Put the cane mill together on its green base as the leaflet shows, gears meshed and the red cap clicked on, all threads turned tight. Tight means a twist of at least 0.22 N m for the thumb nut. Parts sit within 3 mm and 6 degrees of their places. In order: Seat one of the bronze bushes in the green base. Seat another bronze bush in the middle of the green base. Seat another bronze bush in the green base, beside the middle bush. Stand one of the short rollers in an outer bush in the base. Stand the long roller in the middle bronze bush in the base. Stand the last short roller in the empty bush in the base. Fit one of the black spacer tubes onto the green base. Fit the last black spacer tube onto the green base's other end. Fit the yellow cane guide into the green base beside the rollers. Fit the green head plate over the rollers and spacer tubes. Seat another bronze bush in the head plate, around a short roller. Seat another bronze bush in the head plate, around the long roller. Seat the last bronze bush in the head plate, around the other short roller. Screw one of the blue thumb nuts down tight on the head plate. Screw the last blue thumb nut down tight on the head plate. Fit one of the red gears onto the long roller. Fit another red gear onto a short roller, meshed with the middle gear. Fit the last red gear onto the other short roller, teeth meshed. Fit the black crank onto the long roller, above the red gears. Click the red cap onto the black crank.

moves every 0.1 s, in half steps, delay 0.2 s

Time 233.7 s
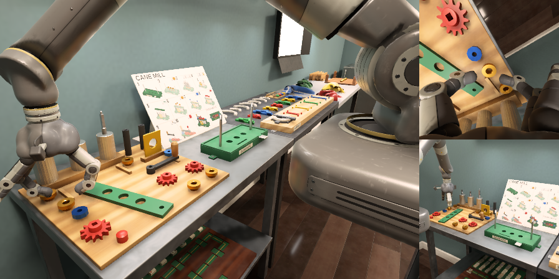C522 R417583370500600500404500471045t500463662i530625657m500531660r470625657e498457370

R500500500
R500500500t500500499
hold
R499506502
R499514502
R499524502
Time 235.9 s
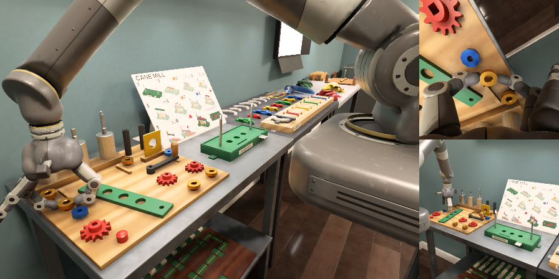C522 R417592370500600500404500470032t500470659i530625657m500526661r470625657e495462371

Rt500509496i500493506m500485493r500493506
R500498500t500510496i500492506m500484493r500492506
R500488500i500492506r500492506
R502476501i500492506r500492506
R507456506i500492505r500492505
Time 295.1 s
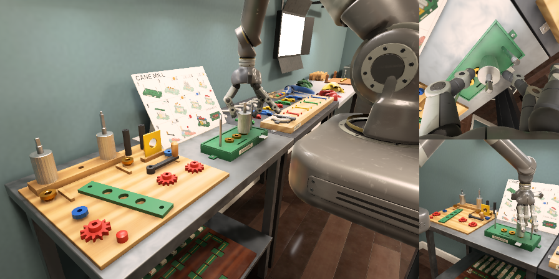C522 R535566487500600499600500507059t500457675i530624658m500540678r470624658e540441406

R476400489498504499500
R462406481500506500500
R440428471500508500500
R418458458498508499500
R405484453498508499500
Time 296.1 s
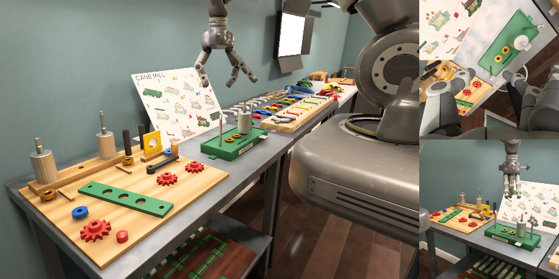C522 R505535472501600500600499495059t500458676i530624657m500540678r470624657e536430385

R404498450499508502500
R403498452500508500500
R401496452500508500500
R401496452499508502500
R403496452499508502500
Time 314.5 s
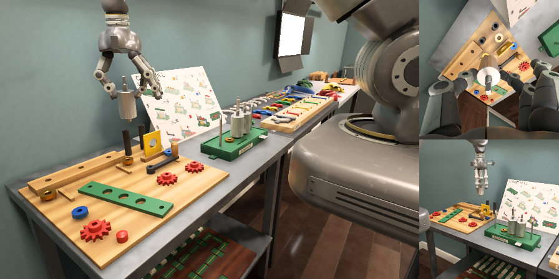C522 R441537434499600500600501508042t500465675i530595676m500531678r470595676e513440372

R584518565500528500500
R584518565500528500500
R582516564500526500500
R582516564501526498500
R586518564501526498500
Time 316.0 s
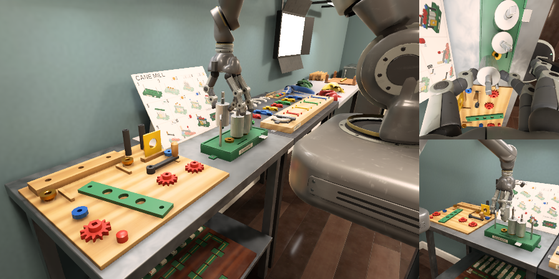C522 R514555467499600500581501442042t500465675i530595676m500531678r470595676e532433386

R505512497
R498508499
R500502500
hold
R501498498
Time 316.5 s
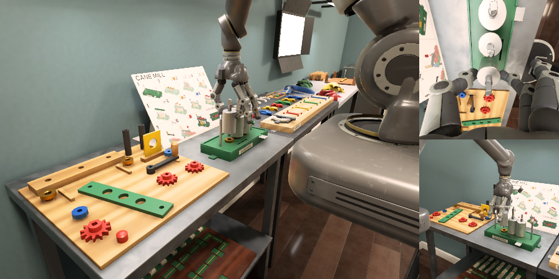C522 R518561464500600500580500441042t500465675i530595676m500531678r470595676e533432386

hold
R500498500
hold
hold
R503502503498498499500
R504508507498496499500
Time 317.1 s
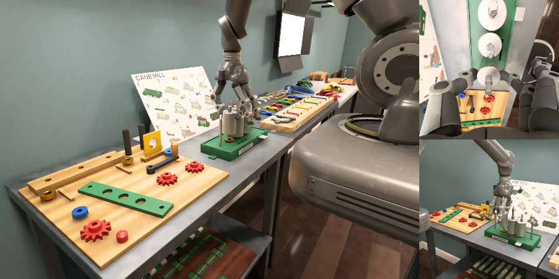C522 R519561464500600500581500441042t500465675i530595676m500531678r470595676e533432386

R504512507500496500500
R501510504
R502514501
R502518501
R502518499
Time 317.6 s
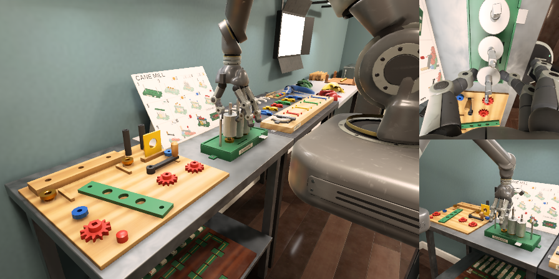C522 R519564466500600499582499443042t500465675i530595676m500531678r470595676e532434389

R501514498
R501506498
hold
R501506498
hold
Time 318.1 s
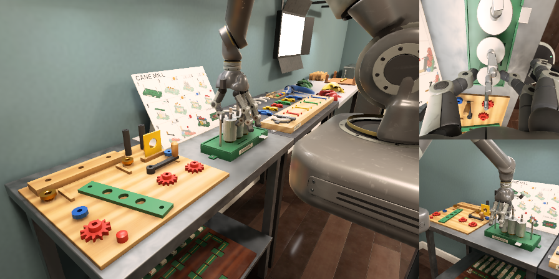C522 R519568466500600500582500443042t500465675i530595676m500531677r470595676e531436391

R501510498t500521494m500467488
Rt500507498m500488497
Rt500499500m500501500
Rt500498500m500502500
R501508498t500497500m500503500
Rt500496500m500503500
Rt500493500i500514492m500507500r500514493
Rt500494501i500517491r500520489
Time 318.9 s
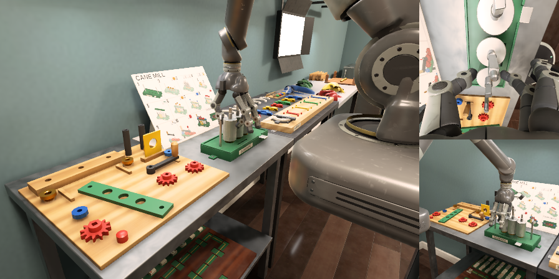C522 R519569466500600500582500443049t500462675i530595676m500534678r470595676e531436391

Rt500498501i500517490r500520488
Ri500515490r500515489
R500498500t500501500i500513490r500511491
R500490500i500510492
R500476500
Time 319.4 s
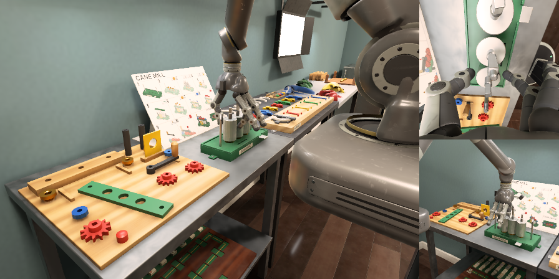C522 R519569465500600500582500443060t500457676i530617663m500540678r470619662e530436391

R498454499r500502498
R490436499
R468426497500498500500i500501499
R440428493498494499500
R417442491498494499500
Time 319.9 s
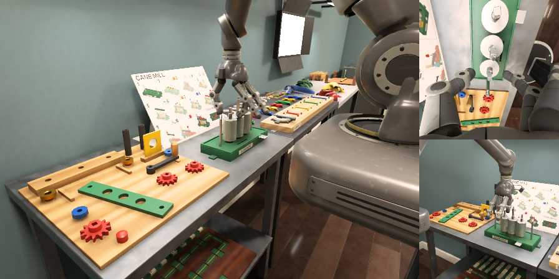C522 R518558465500600500582500443059t500458676i530624658m500540678r470624657e533433387

R403460491500492500500
R395476489500492500500
R393486489500492500500
R393494489500494500500
R393498489500494500500
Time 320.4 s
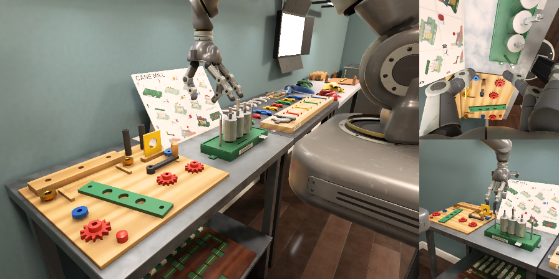C522 R496546463500600500585500448059t500458676i530625657m500540678r470624657e528433381

R391500488499492502500
R391502488499492502500
R393510489501492502500e459542513
R397520490501492502500
R405536490501494502500
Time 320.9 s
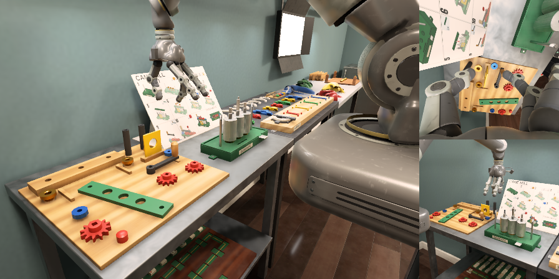C522 R463545460501600499589499454059t500458676i530625657m500540678r470624657e515443382

R415552491501494502500
R441564494
R469564498499498502500
R492548500
R499530502
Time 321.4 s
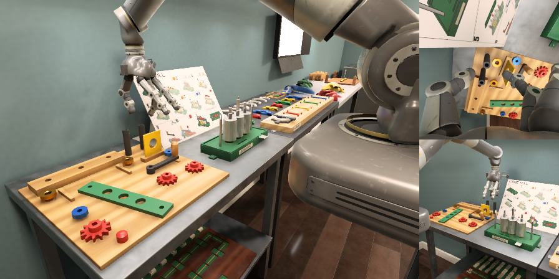C522 R441558457501600500591499459059t500458676i530625657m500540678r470624657e503458386

R502512501
R502504501
hold
hold
R500500500t500508500m500492500
R500502500t500512500m500489500
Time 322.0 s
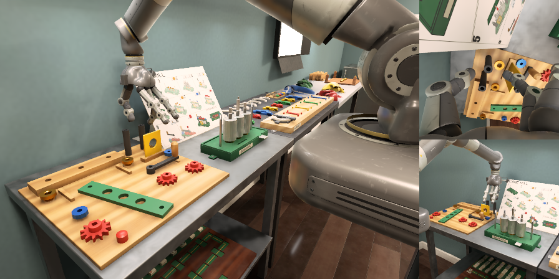C522 R440564457500600499591500459059t500458676i530625657m500540678r470624657e502462388

R500504500t500512500m500489500
R502506501t500503500i500499501m500496500
R501506502t500511497i500495504m500483495r500495504
R499504502t500502500i500500501m500498500r500501500
R499504502t500512497i500497503m500484496r500497503
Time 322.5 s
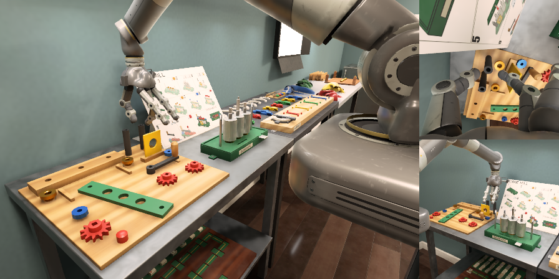C522 R440565458500600499591500459038t500468676i530624657m500530678r470624657e501462388

R500504500t500499502i500503498m500505503r500502498
R502504501t500506499i500498501m500491498r500498502
R502506501t500496502i500502498m500508503r500502498
R499514502
R499520502t500496501
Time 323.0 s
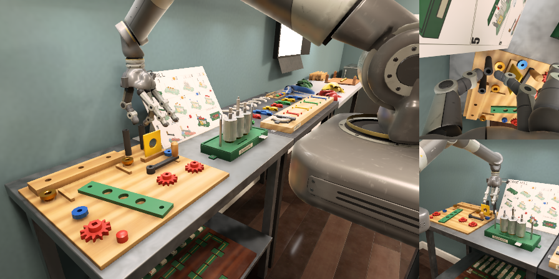C522 R440566458500600499591500459020t500475675i530622659m500519676r470623658e501463388

R500522500
R502518501
R502512501
R500504500
hold
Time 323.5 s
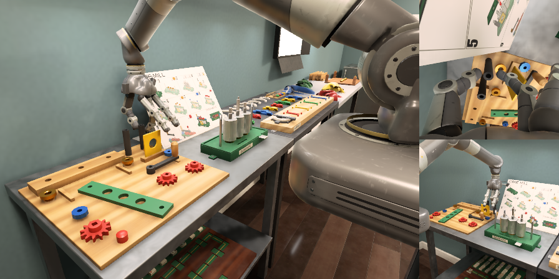C522 R440571458500600499591500459031t500472676i530624657m500526678r470624657e500465389

hold
Rt500504500m500495500
Rt500505500
Rt500505500m500494500
Rt500505500m500494500
Rt500505500m500494500
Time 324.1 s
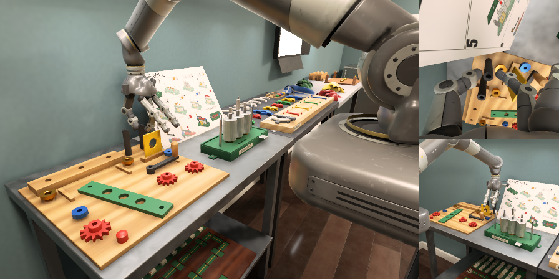C522 R440571458500600499591500459026t500474676i530624657m500523678r470624657e500465389

Rt500505500m500494500
Rt500507497i500499501m500489495r500499501
Rt500520491i500494505m500468483r500495505
Rt500532482i500493506m500452468r500493506
Rt500535480i500492506m500449464r500493506
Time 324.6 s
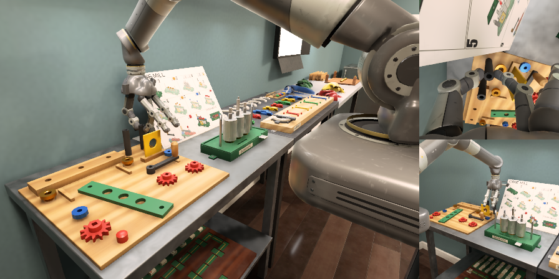C522 R440571458500600499591500459017t500478676i530624657m500519679r470624657e500465389

R500498500t500535481i500492506m500448465r500492506
R500490500i500492506r500492506
R500476500i500492505r500492506
R500454500i500492505r500492505
R502432501i500492505r500492505
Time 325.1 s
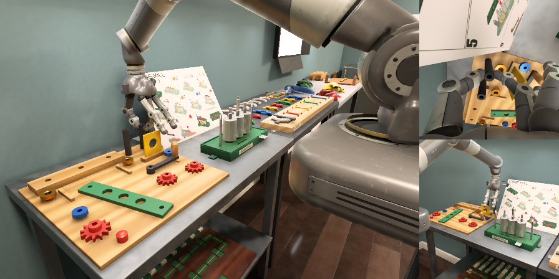C522 R440571458500600499591500459013t500481675i530613666m500517678r470614666e500465389

R511412505i500492505
R523404508i500492505r500494503
R543406518
R559416525i500496502r500496502
R577432530r500495502
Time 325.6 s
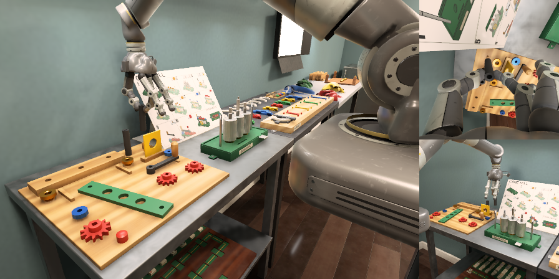C522 R443551459500600500591500459013t500481675i530601674m500517678r470603673e505456386

R586448533501502498500
R594462535
R597472538i500499500m500448464r500497501
R599482540
R601486541
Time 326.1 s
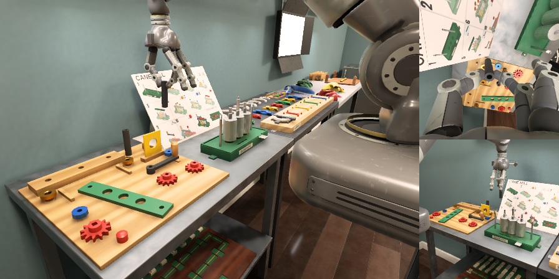C522 R464533467500600500591500458013t500481675i530597676m500517678r470596675e517443386

R599488538i500498500
R599486538
R601486539500502500500
R601486539
R599488538
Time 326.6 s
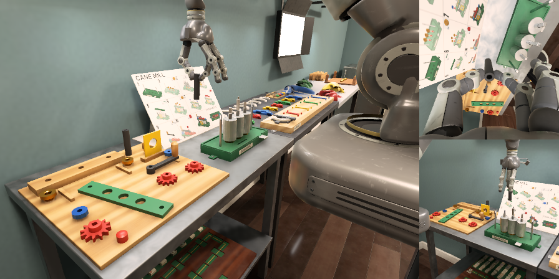C522 R492529478500600500591500458013t500481675i530594676m500517678r470594676e528436389

R599488540499502498500
R601490541e538496527
R601494539e538496527
R601500539
R594510537
